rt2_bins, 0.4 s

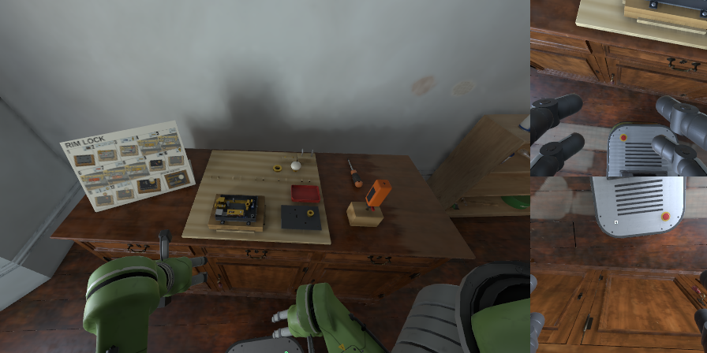R 180 -121 973, 0 0 -100, 9 100 0, 126, tips 18 -74 147, 18 74 147, -18 74 147, -18 -74 147. L 310 170 1151, 42 0 -91, 0 -100 0, 58, tips 18 37 147, 18 -37 147, -18 -37 147, -18 37 147. Base. Camera 109 -10 1686, 68 -8 -73, -12 -99 0

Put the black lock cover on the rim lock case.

0 137 126 131 128 128 116 0 128 128 128 128 128 128 128 128 128 128 128 128 128 128 128 128 128 128 138 128 128 128 128 128 128 128 128 128 128 128 128 128 128 128
